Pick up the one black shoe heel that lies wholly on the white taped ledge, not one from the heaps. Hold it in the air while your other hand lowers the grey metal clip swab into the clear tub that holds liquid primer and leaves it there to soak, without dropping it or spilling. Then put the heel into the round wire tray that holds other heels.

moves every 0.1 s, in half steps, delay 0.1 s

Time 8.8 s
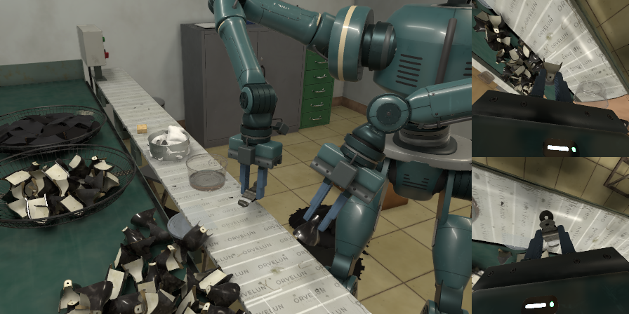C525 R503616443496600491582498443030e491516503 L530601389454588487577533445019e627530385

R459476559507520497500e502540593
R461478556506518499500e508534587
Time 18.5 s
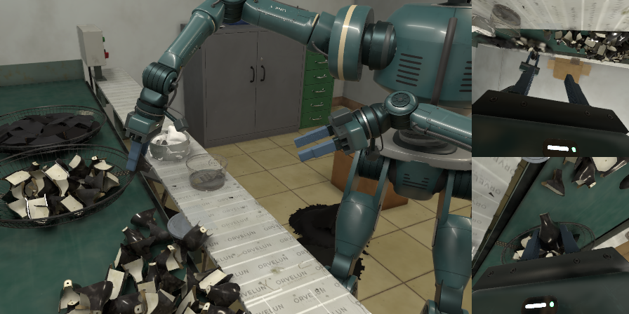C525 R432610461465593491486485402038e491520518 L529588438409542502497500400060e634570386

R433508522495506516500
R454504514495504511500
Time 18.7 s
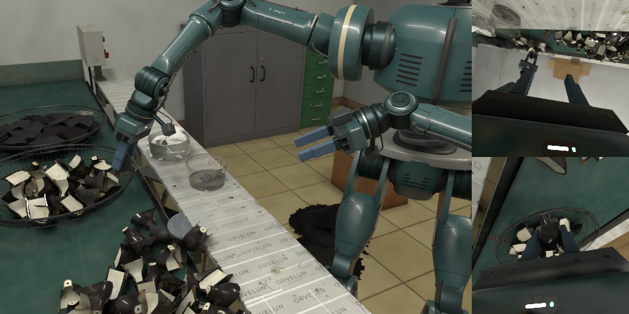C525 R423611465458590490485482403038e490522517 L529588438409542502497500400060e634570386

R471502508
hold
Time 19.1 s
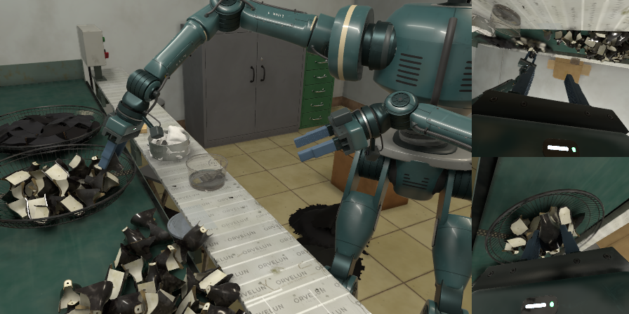C525 R416612467453588490484480403038e490525517 L529588438409542502498500400060e634570386

hold
R499510502502498501500
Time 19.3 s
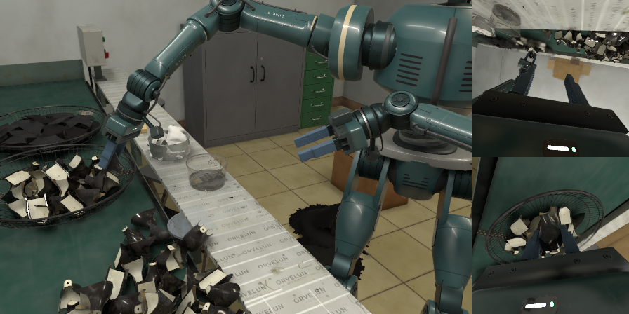C525 R417612467453588490484480403038e490524517 L529588438409542502497500400060e634570386

R497524505503496499500
R494542510505496496500
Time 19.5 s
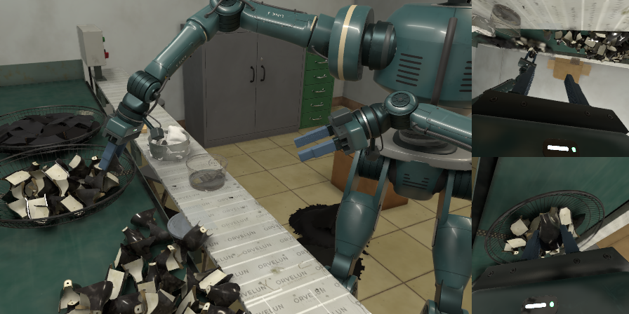C525 R416613467453588490485481403038e489525516 L529588438409542502497500400060e634570386

R492552514506494494500
R488552512503494495500
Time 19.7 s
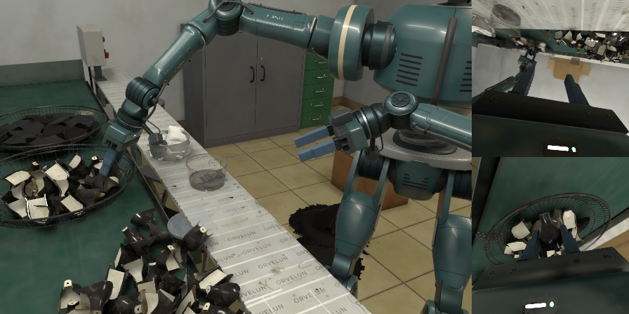C525 R416618469455589491486483402038e489527515 L529588438409542502497500400060e634570386

R487544506502496497500
R486532503
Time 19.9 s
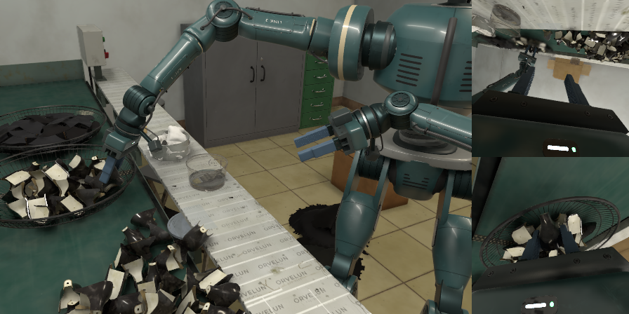C525 R414624470457590491488484402038e488530512 L529588438409542502498500400060e634570386

R488522500
R492518502e499504476
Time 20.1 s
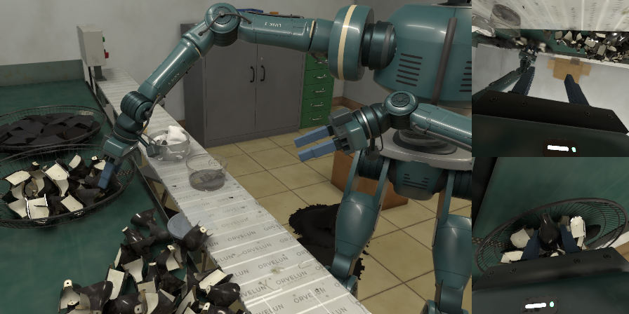C525 R413627470457590491488485402038e487533510 L529588438409542502498500400060e634570386

R492514502e501494468
R493506500e501494475
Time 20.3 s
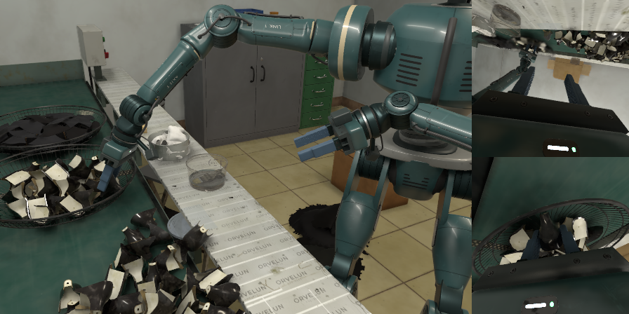C525 R412629471457590491488485402038e487533507 L529588438409542502498500400060e634570386

R497500501500500500510
R499500502500500500509
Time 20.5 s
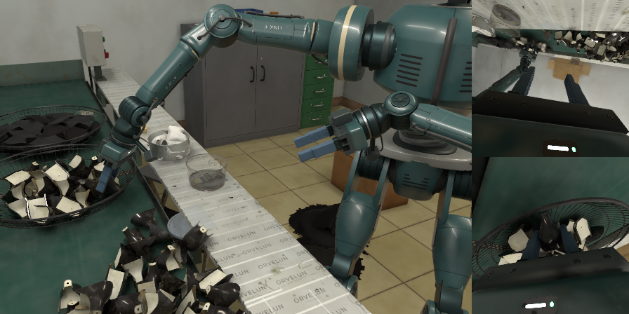C525 R411629471457590491488485402038e487533504 L529588438409542502498500400060e634570386

R500500500
hold
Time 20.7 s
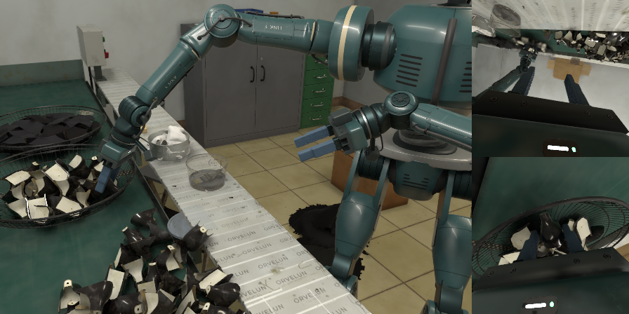C525 R411629471457590491489485402047e487533504 L529588438409542502497500400060e634570386

hold
hold
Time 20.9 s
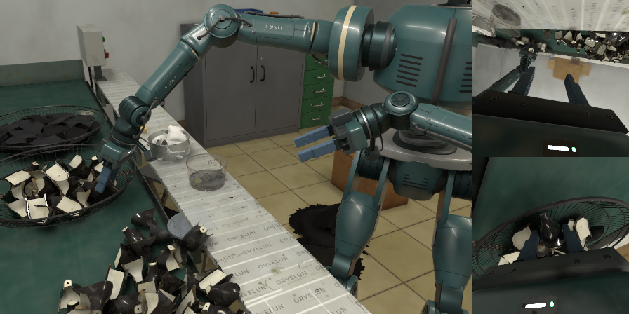C525 R411629471457590491489485402047e487533504 L529588438409542502497500400060e634570386

hold
hold
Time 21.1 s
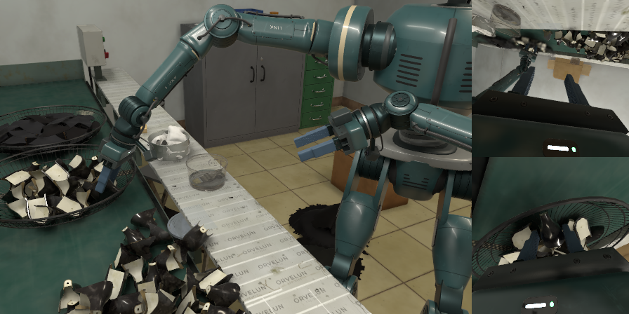C525 R411629471457590491489485402047e487533504 L529588438409542502497500400060e634570386

hold
R504490500
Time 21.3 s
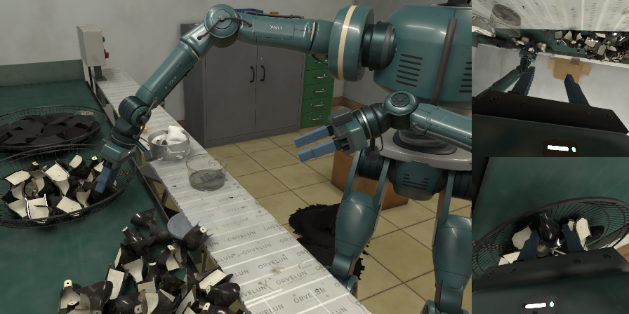C525 R411629471457590491489485402047e487533504 L529588438409542502497500400060e634570386

R510476504
R519460507
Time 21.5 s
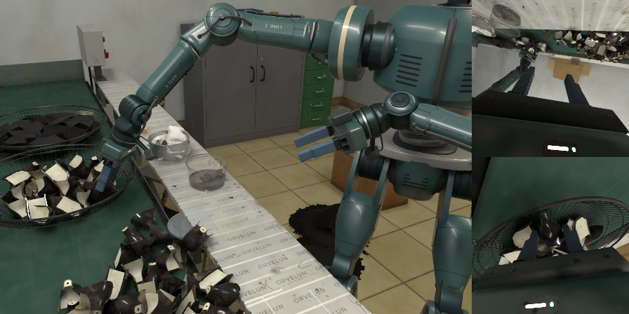C525 R412628471457590491489485402047e487532504 L528588438409542502497500400060e634570386

R525448509
R531430510
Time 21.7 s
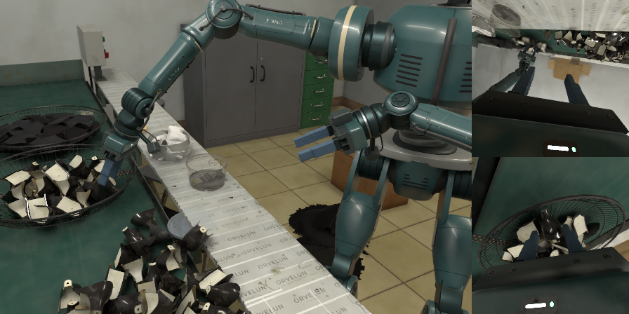C525 R414623471457590491489485402047e488528507 L528588438409542502497500400060e634570386

R537418513500502500533
R537418513
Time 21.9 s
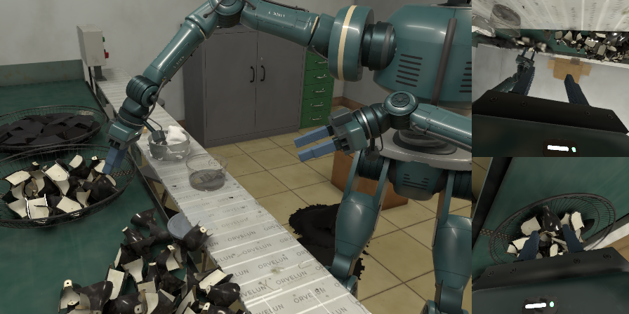C525 R418615472457590490489484402047e490521511 L528588438409542502497500400060e634570386

R533428511
R524448510
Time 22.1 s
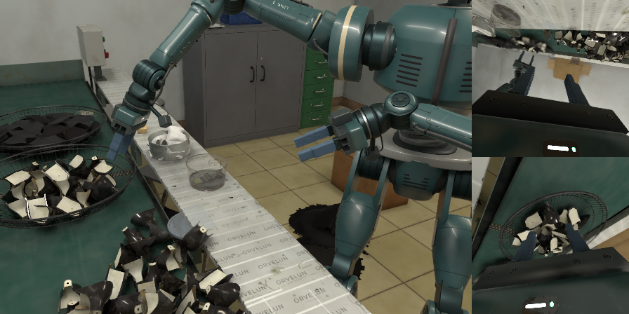C525 R422606473457590490488484402063e493514515 L529588438409542502497500400060e634570386

R515468507e516466501
R508486502e508482495
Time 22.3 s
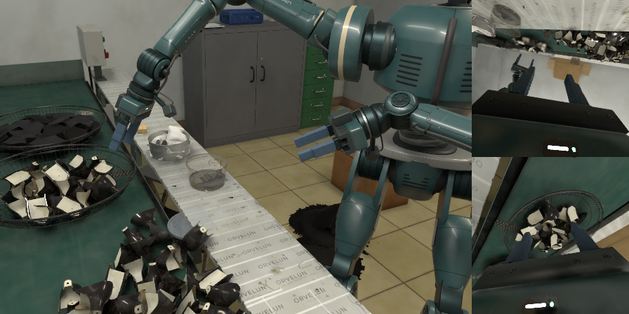C525 R424601474457590491488484402080e496508517 L529588438409542502497500400060e634570386

R503496499502500501500e502494497
hold
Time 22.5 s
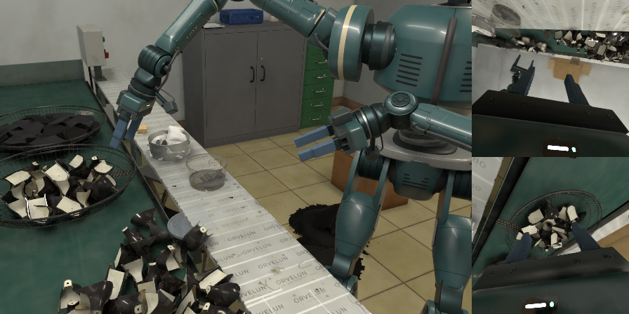C525 R425600474457590491488484402080e497506516 L529588438409542502497500400060e634570386

hold
hold
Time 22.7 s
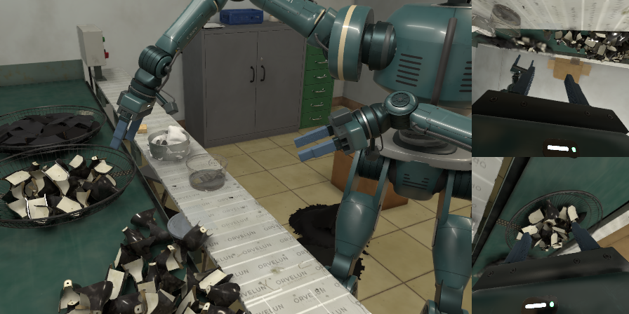C525 R425600474457590491488485402080e497506516 L529588438409542502497500400060e634570386

hold
hold
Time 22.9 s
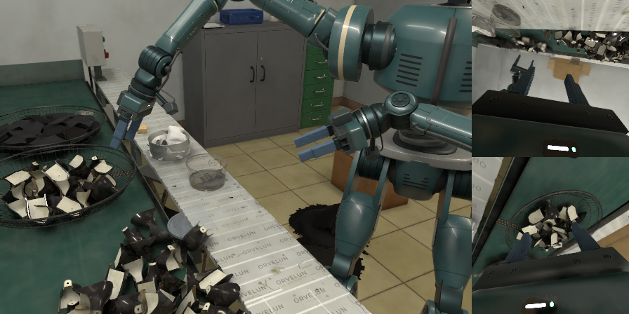C525 R425600474457590491488485402080e497506516 L529588438409542502497500400060e634570386

hold
hold
